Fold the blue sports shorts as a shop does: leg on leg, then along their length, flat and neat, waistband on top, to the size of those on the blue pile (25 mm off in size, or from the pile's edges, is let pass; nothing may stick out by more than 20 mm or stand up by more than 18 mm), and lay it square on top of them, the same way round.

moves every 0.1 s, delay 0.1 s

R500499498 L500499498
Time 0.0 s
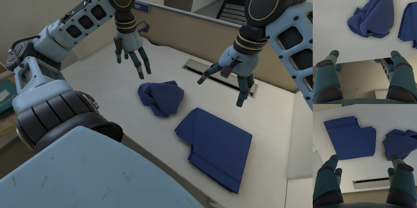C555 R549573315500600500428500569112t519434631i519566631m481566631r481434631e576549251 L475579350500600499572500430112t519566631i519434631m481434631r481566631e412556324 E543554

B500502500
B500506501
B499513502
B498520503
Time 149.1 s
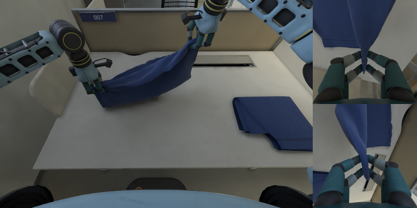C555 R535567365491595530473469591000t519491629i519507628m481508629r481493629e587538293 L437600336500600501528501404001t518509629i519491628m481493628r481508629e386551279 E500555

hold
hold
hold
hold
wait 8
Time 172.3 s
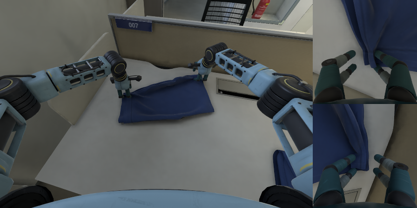C555 R559629391498591542495458591041t518472631i519528631m481528631r481472631e580565295 L458631360499598520505520402041t519529631i519472631m481472631r481529631e407562294 E500555

R499498512508500500500 L499499514506500500500
R500498508 L499499509
L499498505503500500500t500499500
hold
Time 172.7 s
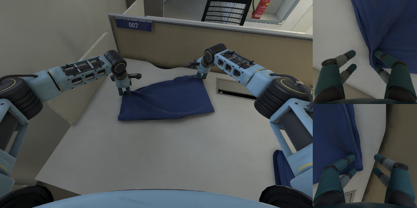C555 R559629395498587549495451587041t518472631i519528631m481528631r481472631e578566295 L458631365499597525505525403041t519529631i519472631m481472631r481529631e408563294 E500555

hold
hold
R500497499 L501500496
R500493499499500500500 L501500492
R500485497 L501500489t500499501
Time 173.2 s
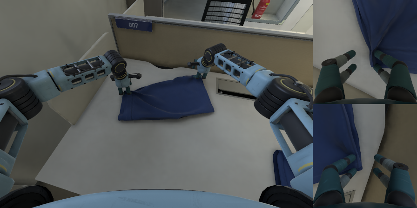C555 R559628396498587549495451587041t518472631i519528631m481528631r481472631e578566295 L458630365499597526505526404040t519528631i519472631m481472631r481529631e408563294 E500555

R502477495497500500500 L500499489
R506469491495500500500 L500494491t500501500
R510463486493500500500 L500488493t500501499
R515458478490500500500 L500477496497500500500
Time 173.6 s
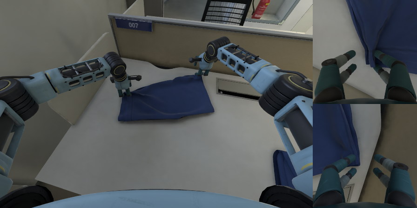C555 R560621394498589546495454589040t518472631i519528631m481528631r481472631e580563295 L458630362499597526505526404040t519528631i519472631m481472631r481529631e406563293 E500555

R520456470487500499500e521476493 L500466498494500500500
R524458461484500499500e523475492 L496454502491500500500
R525463455482500499500 L492446504489500500500
R523469450481500499500 L488442506488500499500
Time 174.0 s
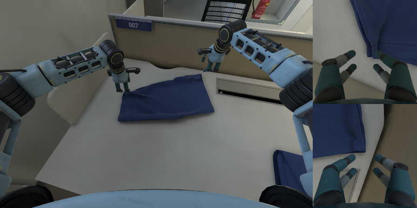C555 R567607384498594533495467594040t518472631i519528631m481528631r481472631e588556293 L457618361499598520505520402041t519529631i519472631m481472631r481529631e405559294 E500555

R520474451482500499500 L487443506488500499500e514474509
R513483464486500499500 L490458504
R507490480
R502497492 L498492499498500500500
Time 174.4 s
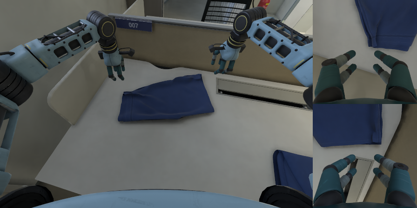C555 R573600370499599517495483598040t518472631i519528631m481528631r481472631e596551288 L454602363500600508505508400041t519529631i519472631m481472631r481529631e408551297 E500555

hold
hold
hold
B501500496
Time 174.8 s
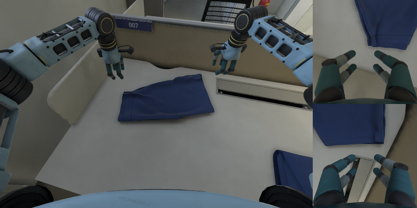C555 R573600369499599514495486599040t518472631i519528631m481528631r481472631e596550288 L454601363500600507505507400041t519529631i519472631m481472631r481529631e409550297 E500555

B504499482
B507498464
L501500500 B510497448
B512497440
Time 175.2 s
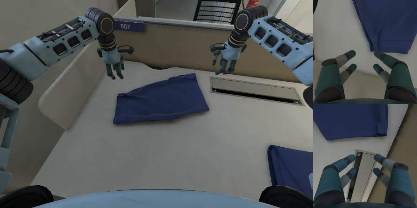C555 R573599369500599514495486599040t518472631i519528631m481528631r481472631e595551290 L454601364500600507505507400041t519529631i519472631m481472631r481529631e408550295 E500555

B513496438
B512497444
B509498457
B505499475
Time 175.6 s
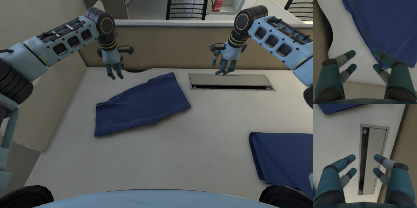C555 R573600369499599514495486599040t518472631i519528631m481528631r481472631e594550289 L453601363500600507505507400041t519529631i519472631m481472631r481529631e407550294 E500555

hold
hold
hold
hold
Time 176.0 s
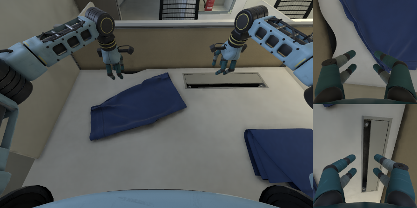C555 R573599369499599514495486599040t518472631i519528631m481528631r481472631e596550288 L454601363500600507505507400041t519529631i519472631m481472631r481529631e409550297 E500555

hold
hold
hold
hold
R488501491500493499500t500488500i500512500m500512500r500488500 L502502499500505500500t500512500i500487500m500487500r500512500
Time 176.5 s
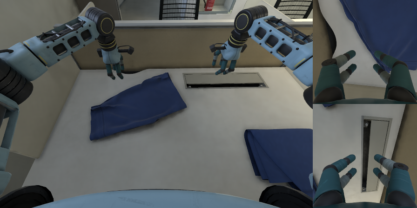C555 R573600369499599514495486599040t518472631i519528631m481528631r481472631e596550288 L454601363500600507505507400041t519529631i519472631m481472631r481529631e409550297 E500555

R476502484499485499500t500482500i500518500m500518500r500482500 L505504500500510500500t500518500i500482500m500482500r500517500
R466503478499480498500 L507506500499514501500
R463503476498478498500i500509500r500491500 L507506500499516501500m500491500
R463504475498477498500 L507506500499516501500t500502500r500504500
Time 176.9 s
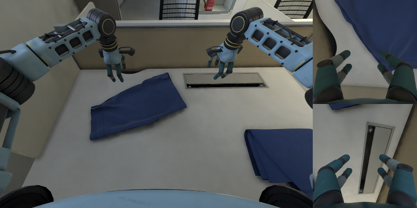C555 R567600366499599514482486597070t518456632i519542631m481542632r481458631e597551287 L455602364500600506496506400070t519544631i519458631m481458631r481542631e410551297 E500555

R462504476498477498500 L508506500500516500500
R462504476498477498500 L508506500500516500500
R462503476498477498500 L508506499500516500500
R463503475498478498500e494500504 L507507499500516500500
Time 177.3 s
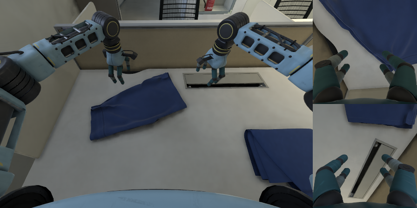C555 R554602358499599512457489590075t518454631i519546631m481546631r481454631e597552287 L458604364501600505478505403076t519546631i519454631m481454631r481545631e412552298 E500555

R463503476498478498500e491500506 L508507500499516501500
R463504476498478499500e490499507 L508507500499516501500
R462504476498477499500 L508506500499516501500
R463504476498477498500 L507506500500516500500
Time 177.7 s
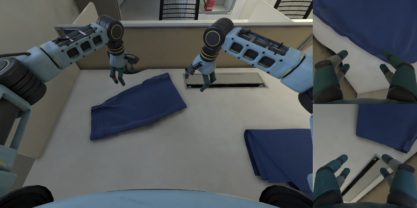C555 R542603351498600509435492576075t518454631i519546631m481546631r481454631e595553289 L460607364501600504460504408076t519546631i519454631m481454631r481546631e415553299 E500555

R462503476499477498500 L508506500500516500500
R463503476499477498500 L507506500500516500500
R463504476499478498500 L508506500500516501500
R463505476498478498500 L508506500499516501500
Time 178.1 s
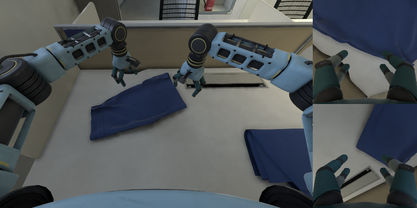C555 R530605343499600508418495556075t518454631i519546631m481546631r481454631e591553291 L463609364501600503444504417076t519546631i519454631m481454631r481546631e418554300 E500555

R463506476498478498500 L508506500499516501500
R463508477498477499500 L508506499499516500500
R464509477498477499500 L508506499500516500500
R464510478498477499500 L508506500500516500500
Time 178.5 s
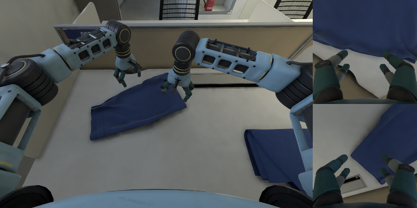C555 R517607336500600506406498534075t518454631i519546631m481546631r481454631e584554295 L466611365501600502429502429076t519546631i519454631m481454631r481546631e421555300 E500555

R464511478498478499500e474504509 L508506500500516501500
R465512479498478500500e475503508 L508506500500516501500
R465513479498477500500 L508506500500516501500
R465513479499477500500 L509506499499516500500
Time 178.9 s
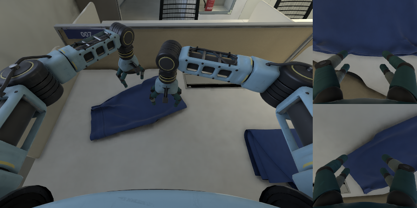C555 R505611329500600503400500508075t518454631i519546631m481546631r481454631e576555298 L468614365501600501417502444076t519546631i519454631m481454631r481546631e424556301 E500555

R465513479499477499500 L508506499499516500500
R465513479499478499500 L508507499499516500500e513501502
R467512480498479500500 L507506500500515501500e512498502
R476509485499485500500 L505504500500511501500e511499502
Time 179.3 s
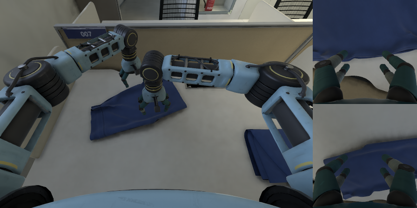C555 R493615322500600501402501482075t518454631i519546631m481546631r481454631e567557300 L471616365501600500408501460076t519546631i519454631m481454631r481546631e427556301 E500555

hold
L502500499
hold
hold
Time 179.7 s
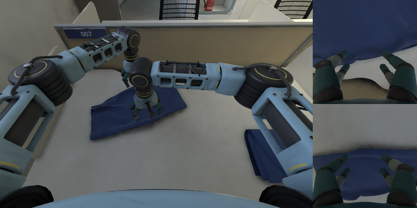C555 R487617319501600500405501469075t518454631i519546631m481546631r481454631e561558300 L472617366500600500405500469076t519546631i519454631m481454631r481546631e429556302 E500555

hold
R499511503 L500511498
R498523507 L500523498
R497532510 L500532498
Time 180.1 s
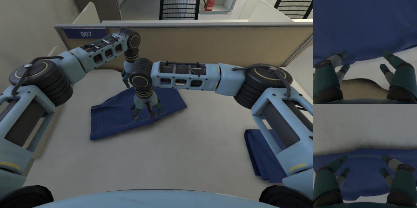C555 R487619319500600500405500469075t518454631i519546631m481546631r481454631e561559300 L472619366500600500405500469076t519546631i519454631m481454631r481546631e429556302 E500555

R497533510 L500533498
R497529507 L501529498
R499525503 L500524498
R500519500 L500519498
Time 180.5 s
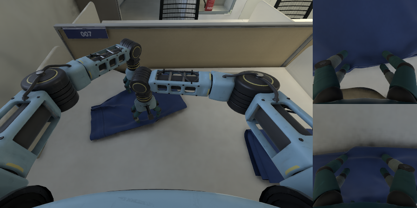C555 R486629323500600500405500469075t518454631i519546631m481546631r481454631e558564300 L473629365500600500405500469076t519546631i519454631m481454631r481546631e431561301 E500555

R501515499 L500514499
R500508499
R500504499
hold
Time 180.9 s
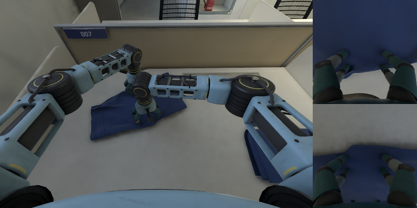C555 R486634323500600500405500469076t518453631i519546631m481546631r481454631e558566299 L472634365500600500405500469076t519546631i519454631m481454631r481546631e433564301 E500555

Rt500501500 L500500499
Ri500501500
hold
Rt500511500i500489500m500489500r500511500 Lt500487500i500512500m500512500r500489500
R500502499t500512500i500488500 L500501499
Rt500511500m500489500r500511500 Lt500493500i500511500m500511500r500489500
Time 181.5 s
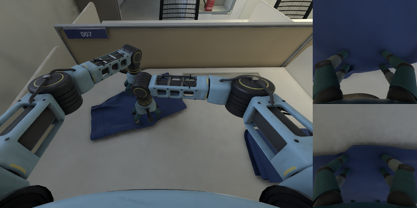C555 R486634323500600500405500469072t518456631i519544631m481544631r481456631e558566299 L472634366500600500405500469071t519543631i519456631m481456631r481544631e433564301 E500555

R501503499t500511499i500482498m500482498r500518498 Lt500496500i500505500m500505500r500495500
Rt500523495i500464490m500464490r500536490 Lt500499500i500501500m500501500r500499500
Rt500530490i500455482m500456482r500544482 Lt500487498i500518497m500518497r500482497
Rt500522492i500469487m500469487r500531487 Lt500477494i500533490m500533490r500467490
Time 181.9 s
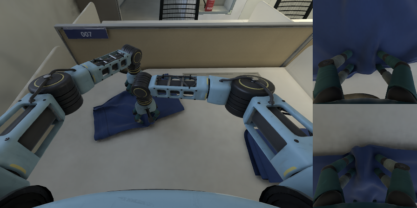C555 R486634323500600501405500469035t518474630i519525630m481525630r481476630e558567299 L473634366500600500405500469055t519535631i519464631m481464631r481536632e433564301 E500555

Rt500509499i500490498m500489498r500512497 Lt500476493i500535488m500535488r500465488
Rt500503502i500499502m500497501r500505500 Lt500485496i500520493m500520493r500480493
Rt500501502i500502503m500500502r500502501 Lt500495501i500505500m500505500r500495500
Rt500500501i500502502m500500501r500501501 L500500499t500499503i500498503m500500502r500499502
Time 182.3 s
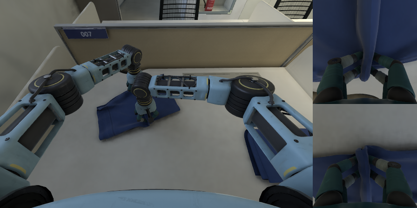C555 R486634323500600501405500469006t518487628i519509626m481511627r481489627e558567299 L472634366500600500405500469005t519513626i519492624m481490625r481511626e433565301 E500555

Rt500500501i500502502m500501502r500500502 Lt500501503i500497503m500498503r500501502
Rt500499501i500503502m500502502r500498502 Li500497503r500502502
Ri500503502m500502502 Lm500498502
Rt500499501m500502501r500498501 Lt500501501i500498501r500502501
Ri500503501m500502501r500498501 Li500497501m500498501r500502501
Rt500499501r500498501 Lt500501501m500498501r500502501
Ri500503501m500502501r500497501 Lt500502501i500497501m500497501r500502501
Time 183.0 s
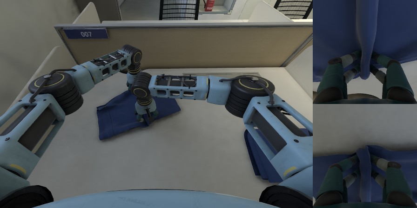C555 R486634323500600501405500469013t518485630i519514630m481515630r481486630e558566299 L472634366500600500405500469012t519514630i519486629m481486629r481515630e433565301 E500555

Rt500497501i500505501m500504501r500495501 Lt500504501i500496501m500495501r500504501
Rt500495500i500506501m500506501r500493501 Lt500506501i500494502m500494501r500505501
Rt500495500i500506501m500506501 Lt500506501m500494501r500505501
Rt500496500i500506501m500506501r500494501 Lt500506501i500494501m500495501r500505501
Rt500497501i500506502m500505501 Li500495501m500496501r500504501
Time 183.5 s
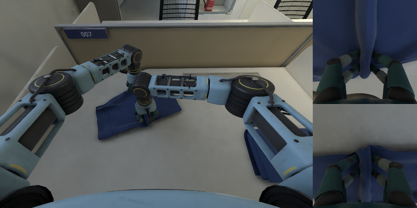C555 R486634323500600501405500469021t518480630i519518630m481518630r481482630e558566299 L472634366500600500405500469021t519519631i519482631m481481630r481519631e433564301 E500555

Rm500505501r500495502 Lt500504501i500495501m500496501r500504501
Rt500498501i500505502 Lm500497501
Rm500504501
Ri500505501
Lr500501500
Rt500501500m500502501
Lt500501500i500499501m500500501
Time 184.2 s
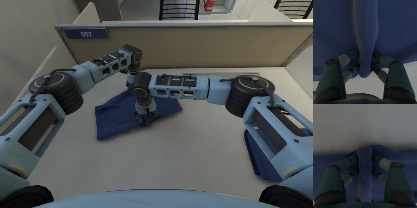C555 R486634323500600501405500469028t518478631i519522631m481522631r481479631e558566300 L472634366500600500405500469028t519522631i519478631m481478631r481522631e433564301 E500555

Ri500503501 Lr500500499
Rt500506500i500497501m500496501r500504501 Lt500495500i500505500m500505500r500495500
Ri500496500m500495500r500505500 Li500506500m500506500
Rt500506500i500495500m500494500r500506500 Lt500495500i500506499m500507499
Rt500506500i500495500m500494500r500506500 Lt500495500i500506500m500506500r500495500
Rt500506500i500495500m500494500r500506500 Lt500495500i500506500m500506500r500495500
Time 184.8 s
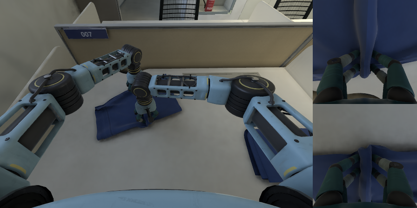C555 R486634323500600501405500469020t518483632i519519631m481519631r481483631e558566300 L473634366500600500405500469020t519518631i519482631m481483631r481518631e433564301 E500555

Rt500506500i500495500m500494500r500505500 Lt500495500m500506500r500495500
Rt500507500i500495500m500494500r500506500 Lt500494500i500505500m500506500r500495500
Rt500507500i500495500m500494500r500506500 Lt500494500i500506500m500506500r500494500
Rt500502499i500494499m500493499r500506499 Lt500494500i500506500m500507500r500494500
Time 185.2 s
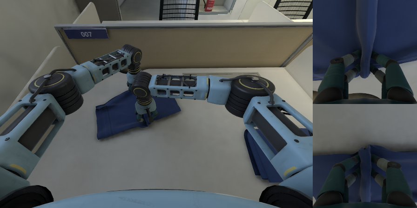C555 R486634323500600501405500469011t518488632i519516631m481514632r481487632e558566300 L473634366500600500405500469010t519513631i519487631m481488632r481514632e433564301 E500555

R501504500i500498499m500498499r500507499 Li500507499m500508499r500493499
Rt500511495i500488495m500487494r500513494 Lt500499499i500503499m500504499r500492499
Rt500522489i500472485m500471483r500528483 Lm500503498r500494499
Rt500529482i500460473m500459471r500539470 Lt500485493i500521490m500522489r500479490
